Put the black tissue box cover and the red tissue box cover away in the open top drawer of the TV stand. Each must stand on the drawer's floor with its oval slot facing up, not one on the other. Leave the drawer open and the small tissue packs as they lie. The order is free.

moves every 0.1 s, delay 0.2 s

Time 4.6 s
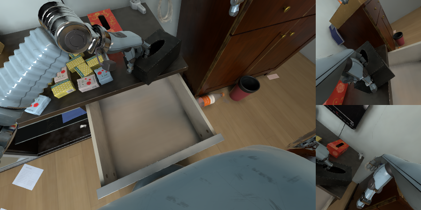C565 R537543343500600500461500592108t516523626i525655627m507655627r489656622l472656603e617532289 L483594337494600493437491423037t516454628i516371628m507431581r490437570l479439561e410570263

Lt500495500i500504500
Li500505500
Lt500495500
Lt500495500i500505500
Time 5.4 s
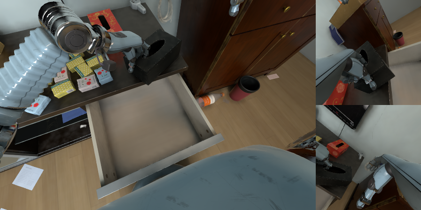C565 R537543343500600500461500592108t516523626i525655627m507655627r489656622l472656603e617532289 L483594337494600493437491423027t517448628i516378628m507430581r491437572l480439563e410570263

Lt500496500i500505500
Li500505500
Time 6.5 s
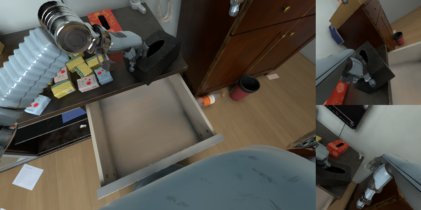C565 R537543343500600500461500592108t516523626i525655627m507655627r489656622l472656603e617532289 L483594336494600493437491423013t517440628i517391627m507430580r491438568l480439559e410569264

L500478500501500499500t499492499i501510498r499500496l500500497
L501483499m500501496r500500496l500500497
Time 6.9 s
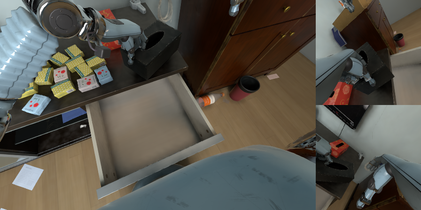C565 R537543343500600500461500592108t516523626i525655627m507655627r489656622l472656603e617532289 L483584336494600493437491423010t518438628i516392627m507430579r491438563l479439555e409564266

hold
Lm501501496r499498498
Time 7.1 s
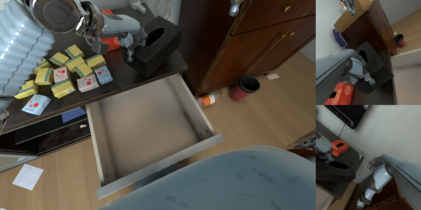C565 R537543343500600500461500592108t516523626i525655627m507655627r489656622l472656603e617532289 L484582336494600493437491423010t517438627i517393627m507430578r491438561l479438553e409563267

L499498498
L494498489501504499500
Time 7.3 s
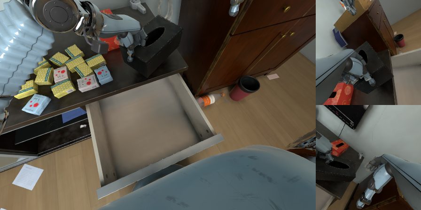C565 R537543343500600500461500592108t516523626i525655627m507655627r489656622l472656603e617532289 L483582336494600493437491423009t518437627i517393627m507430577r491438560l478438551e410563267

L488499478500508499500
L481499467499511499500
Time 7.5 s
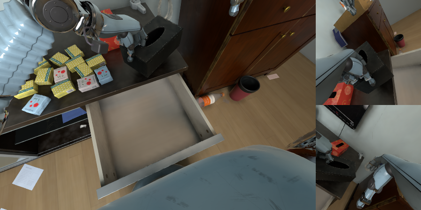C565 R537543343500600500461500592108t516523626i525655627m507655627r489656622l472656603e617532289 L483582336494600493437491423009t518437627i517393627m507430577r490437558l478438551e409563267

L476499460499514499500
L473499455499516499500
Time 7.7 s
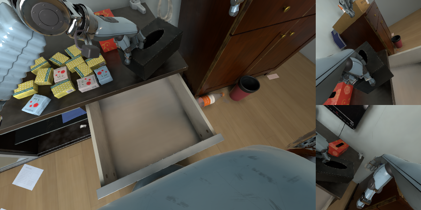C565 R537543343500600500461500592108t516523626i525655627m507655627r489656622l472656603e617532288 L481582332494600493433491427009t518437627i517393627m507431577r490437558l478438551e406564263

L472499453498516499500
L471499453498517499500
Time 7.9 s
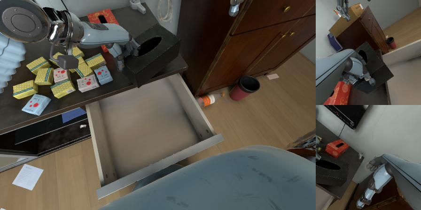C565 R537543343500600500461500592108t516523626i525655627m507655627r489656622l472656603e617532288 L476582323494600493426491434009t518437627i517393627m507431577r490437558l478438551e400564256

L471501455498517499500
L474513460498514499500
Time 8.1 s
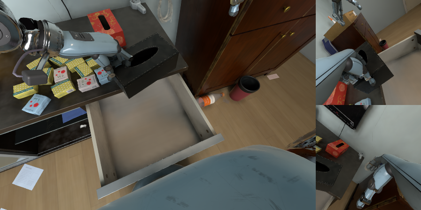C565 R537543343500600500461500592108t516523626i525655627m507655627r489656622l472656603e617532289 L470582313493600493418491443009t518437627i517393627m507431577r490437558l478438551e395563247

L480527468498511499500
L489541482498507499500
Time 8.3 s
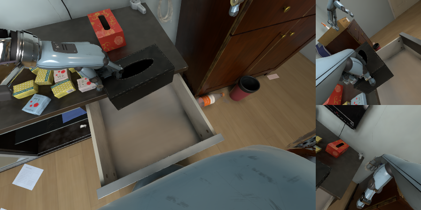C565 R537543343500600500461500592108t516523626i525655627m507655627r489656622l472656603e617532289 L463582303493600493412491454009t518437627i517393627m507431577r490437558l478438551e391562238

L496550494
L499554499
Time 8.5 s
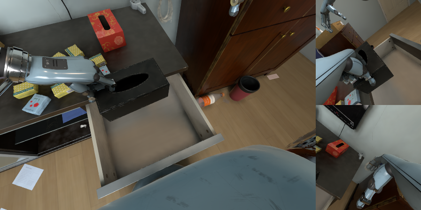C565 R537543343500600500461500592108t516523626i525655627m507655627r489656622l472656603e617532289 L460586298493599493409491460009t518437627i517393627m507431577r490437558l478438551e389564230

L500554499
L501553499
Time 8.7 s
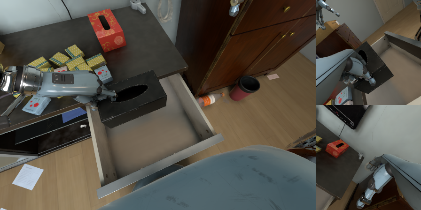C565 R537543343500600500461500592108t516523626i525655627m507655627r489656622l472656603e617532289 L458599295493599492407491464009t518437627i517393626m507431577r490437558l478438551e391569226

L500552499
L500547500
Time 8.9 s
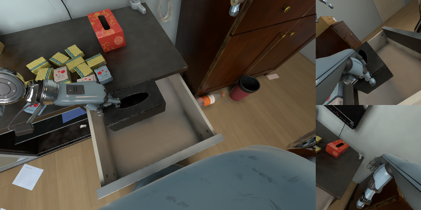C565 R537543343500600500461500592108t516523626i525655627m507655627r489656622l472656603e617532289 L458611295493599491407490464009t518437627i517393626m507431577r490437558l478438551e393574223

L500541500
L500530500
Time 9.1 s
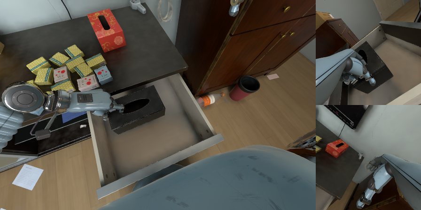C565 R537543343500600500461500592108t516523626i525655627m507655627r489656622l472656603e617532289 L458623295493599491407490464009t518437627i517393626m507431577r490437558l478438551e396579221

L500521499
L501516499
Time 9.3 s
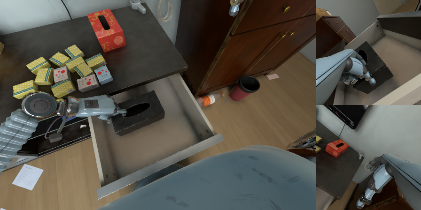C565 R537543343500600500461500592108t516523626i525655627m507655627r489656622l472656603e617532289 L458632295493599491407490464009t518437627i517393626m507431577r490437558l478438551e398582220

L500513500
L500506500
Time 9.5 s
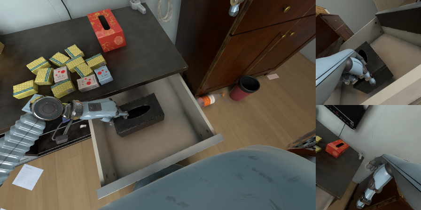C565 R537543343500600500461500592108t516523626i525655627m507655627r489656622l472656603e617532289 L458637295493599491407490464009t518437627i517393626m507431577r490437558l478438551e399584219

hold
L500501499
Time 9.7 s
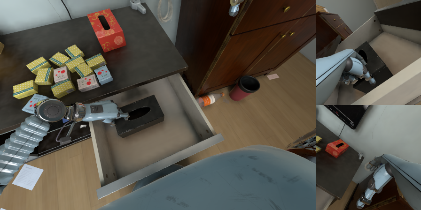C565 R537543343500600500461500592108t516523626i525655627m507655627r489656622l472656603e617532289 L458641295493599492407490464009t518437627i517393626m507431577r490437558l478438551e400586219

Lt497494499m501501496r500498499
L500502499500500500500t498496499i501507499m500501497r500499499
Lt499499500i500502500m500500499r499500500
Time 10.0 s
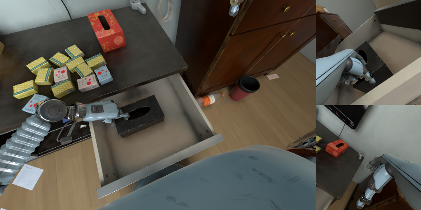C565 R537543343500600500461500592108t516523626i525655627m507655627r489656622l472656603e617532289 L458641295493599492407490464008t518437627i517393626m507431577r490437558l478438551e400586219

Lt500501500i500499500m501500500r500501501
Lt500503501i500497500m501500500
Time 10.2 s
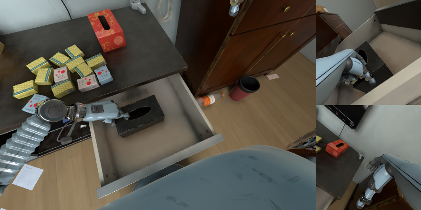C565 R537543343500600500461500592108t516523626i525655627m507655627r489656622l472656603e617532289 L458641295493599492407490464008t518437627i517393626m507431576r490435558l478438551e400586219

Lt500505501i500496500
Lt498518500i500479500m500500502r500499504l501501505
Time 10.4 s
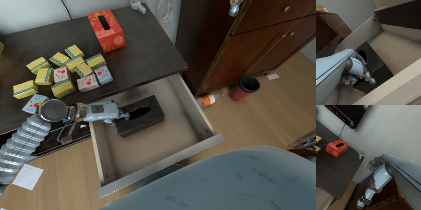C565 R537543343500600500461500592108t516523626i525655627m507655627r489656622l472656603e617532289 L458641295492599492407490464010t519437627i516391627m507431577r490436558l478438551e400586219

Lt497527499i500469499m500500503r500501505l501501504
Lt497520499i500478500m500499503r500501510l501501507
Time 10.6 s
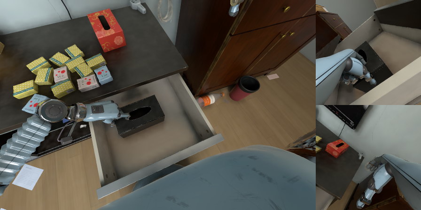C565 R537543343500600500461500592108t516523626i525655627m507655627r489656622l472656603e617532289 L458641295492599492407490464013t519439628i516389627m507431577r491437558l478438551e401586219

Lt498505500i500494500m500499503l501500504
Lt499496500r500500506l500499504
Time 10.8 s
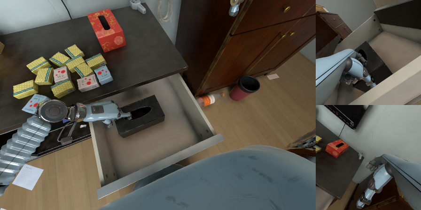C565 R537543343500600500461500592108t516523626i525655627m507655627r489656622l472656603e617532289 L458641295493599492407490464044t517458628i516365627m507431579r491437563l479439555e401586219

Li500503500m500500502l501500502
Lm500500502r500499502l501500502
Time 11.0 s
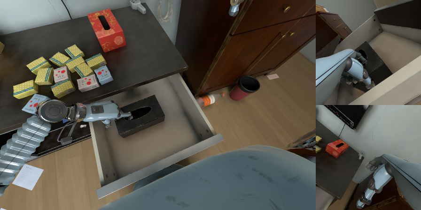C565 R537543343500600500461500592108t516523626i525655627m507655627r489656622l472656603e617532289 L458641295493599492407490464048t516461628i516363627m507431581r491438569l479439559e401586219

L500498500l501500502
L500489500m501500502
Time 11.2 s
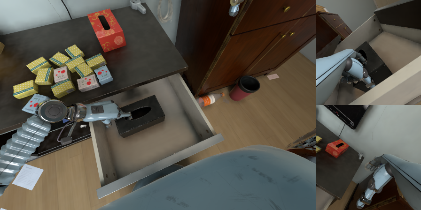C565 R537543343500600500461500592108t516523626i525655627m507655627r489656622l472656603e617532289 L458641295493599492407490464044t516458627i516364627m507431581r491438570l479439560e401586219

L500478500m501500500l501500501
L500466500m500500499l501501501
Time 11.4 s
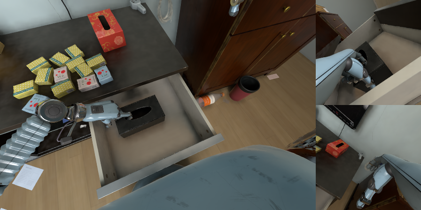C565 R537543343500600500461500592108t516523626i525655627m507655627r489656622l472656603e617532289 L458640295493599492407490464043t516458627i516365627m507431582r491437571l479439561e400586219

L499458500
L500452500499499500500
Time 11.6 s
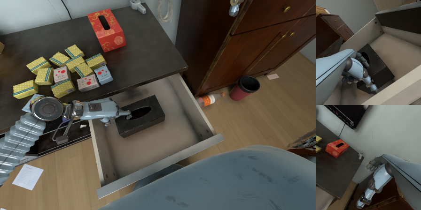C565 R537543343500600500461500592108t516523626i525655627m507655627r489656622l472656603e617532289 L458634295493599492407490464043t516457627i516365627m507431583r491437571l480439562e399584219

L500449500499496500500
L500449500500491500500
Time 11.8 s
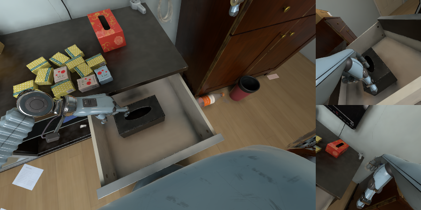C565 R537543343500600500461500592108t516523626i525655627m507655627r489656622l472656603e617532289 L458624295493599492407490464043t516457627i516365627m507431582r491437571l480439562e397581220

L500451500500487500500
L500453500500484500500
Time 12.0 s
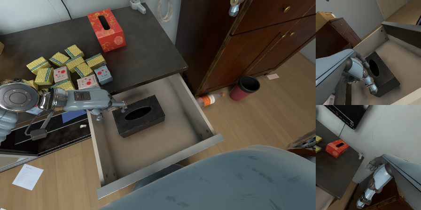C565 R537543343500600500461500592108t516523626i525655627m507655627r489656622l472656603e617532289 L458613295493599491409490460043t516457627i516365627m507431582r491437571l480439562e394576221

L500457501500482500500
L500462505500482500500
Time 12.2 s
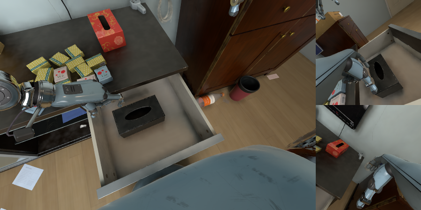C565 R537543343500600500461500592108t516523626i525655627m507655627r489656622l472656603e617532289 L458603295493599491414490450043t516457627i516365627m507431582r491437571l480439562e391572221

L499466510501482500500
L498473516501482500500
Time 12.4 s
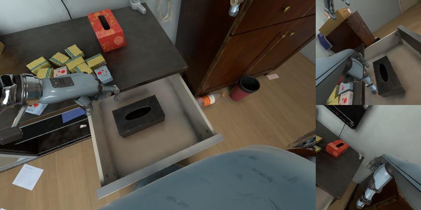C565 R537543343500600500461500592108t516523626i525655627m507655627r489656622l472656603e617532289 L458594295494599490422489439043t516457627i516365627m507431582r491437571l480439562e389567221

L498479522500483500500
L498486529500483500500
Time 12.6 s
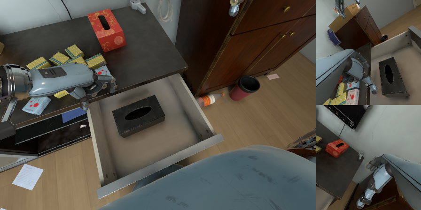C565 R537543343500600500461500592108t516523626i525655627m507655627r489656622l472656603e617532289 L458587298495599490431490428043t516457627i516365627m507431582r491437571l480439562e388563222

L497492534500482500500
L496497538501482501500
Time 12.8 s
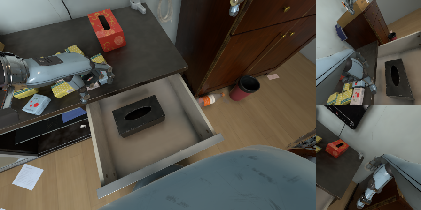C565 R537543343500600500461500592108t516523626i525655627m507655627r489656622l472656603e617532289 L457583303497599489441489420043t516457627i516365627m507431582r491437571l480439562e388561227

L496500542501482501500
L497501543501482501500
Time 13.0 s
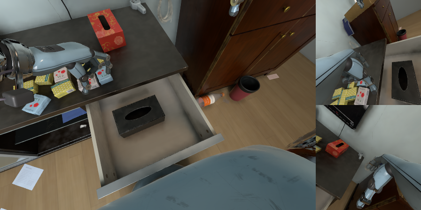C565 R537543343500600500461500592108t516523626i525655627m507655627r489656622l472656603e617532289 L456581311498599489452489413043t516457627i516365627m507431582r491437571l480439562e389561233

L497502543501482501500
L496502543501482501500
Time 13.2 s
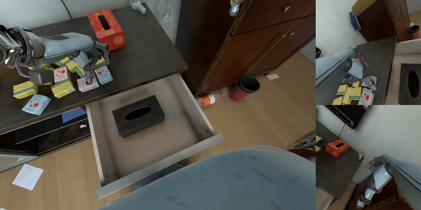C565 R537543343500600500461500592108t516523626i525655627m507655627r489656622l472656603e617532289 L456581320499599489465489407043t516457627i516365627m507431582r491437571l480439562e392562241

L496502544501482501500
L496502544501482501500
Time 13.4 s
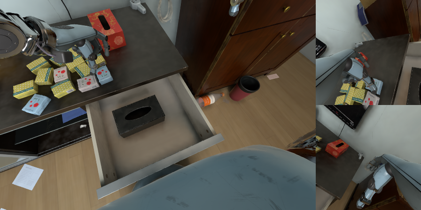C565 R537543343500600500461500592108t516523626i525655627m507655627r489656622l472656603e617532289 L455582330500599489478489403043t516457627i516365627m507431582r491437571l480440562e395563248

L496503543501482501500
L496503543502482501500
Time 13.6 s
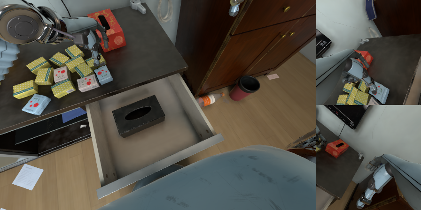C565 R537543343500600500461500592108t516523626i525655627m507655627r489656622l472656603e617532289 L454582340501599489491489401043t516457627i516365627m507431582r491437571l480440562e400563256

L497502543502482501500
L497502543501482501500
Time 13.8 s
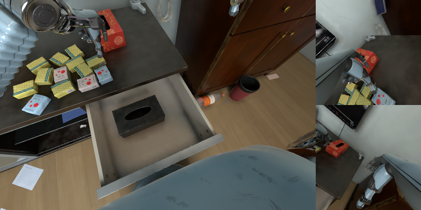C565 R537543343500600500461500592108t516523626i525655627m507655627r489656622l472656603e617532289 L453582349502599489505489401043t516457627i516365627m507431582r491437571l480440562e405562263

L496503542501483501500
L496503539501484501500
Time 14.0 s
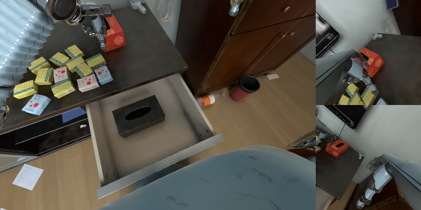C565 R537543343500600500461500592108t516523626i525655627m507655627r489656622l472656603e617532289 L453583358503599490518490402043t516457627i516365627m507431582r491437571l480440562e411561269

L497502535501485501500
L498502527501489501500
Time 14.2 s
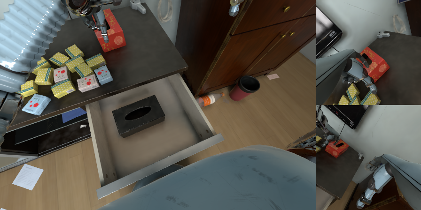C565 R537543343500600500461500592108t516523626i525655627m507655627r489656622l472656603e617532289 L452583368504599491530490405043t516457627i516365627m507431582r491437571l480440562e417560276

L498502519501492501500
L498502510
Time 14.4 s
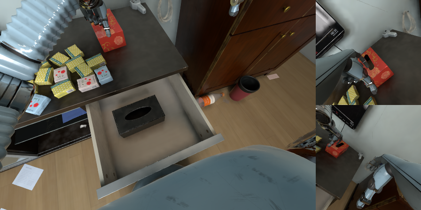C565 R537543343500600500461500592108t516523626i525655627m507655627r489656622l472656603e617532289 L451583375505599491540490409043t516457627i516365627m507431582r491437571l480440562e424557281

L499501503501499501500
hold
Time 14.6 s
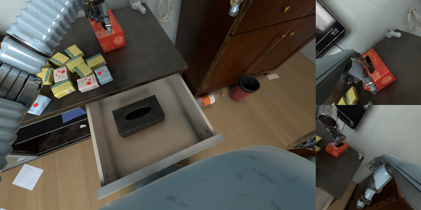C565 R537543343500600500461500592108t516523626i525655627m507655627r489656622l472656603e617532289 L451583378505600492545490411043t516457627i516365627m507431582r491437571l480440562e429555284

L500500499
R500500500 L500501499
